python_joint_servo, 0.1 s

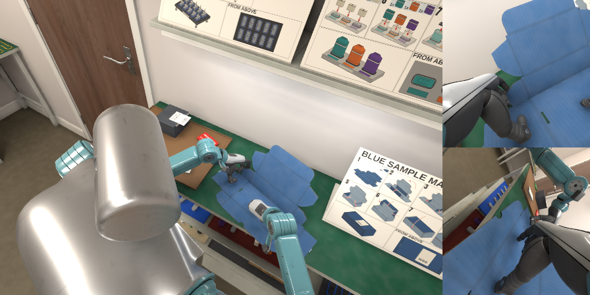R joints 41 37 -53 112 50 -55 -44, 478 -78 844, 49 1 -87, 0 100 1, 67, tips 15 -11 122, 15 100 125, 6 43 74. L joints 28 13 -25 103 20 -73 38, 534 87 843, 0 -38 -93, -100 0 -1, 31, tips 16 -16 107, 16 -79 108, 6 -44 74. Torso joints 292. Base. Camera 17 -292 1741, 48 46 -75, 72 -69 3
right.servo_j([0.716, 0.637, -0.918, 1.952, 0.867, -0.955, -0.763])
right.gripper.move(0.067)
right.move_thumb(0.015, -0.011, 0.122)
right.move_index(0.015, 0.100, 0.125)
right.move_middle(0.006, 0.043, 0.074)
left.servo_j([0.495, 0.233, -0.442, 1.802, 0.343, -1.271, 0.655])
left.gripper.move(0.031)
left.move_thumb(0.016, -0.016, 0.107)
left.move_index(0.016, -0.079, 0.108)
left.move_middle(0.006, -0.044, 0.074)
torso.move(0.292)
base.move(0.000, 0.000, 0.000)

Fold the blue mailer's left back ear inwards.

right.servo_j([0.711, 0.634, -0.925, 1.927, 0.868, -0.949, -0.775])
right.gripper.move(0.052)
right.move_thumb(0.019, -0.008, 0.123)
right.move_index(0.018, 0.090, 0.128)
left.servo_j([0.459, 0.234, -0.452, 1.897, 0.318, -1.327, 0.687])
left.move_thumb(0.016, -0.015, 0.107)
left.move_index(0.016, -0.078, 0.108)
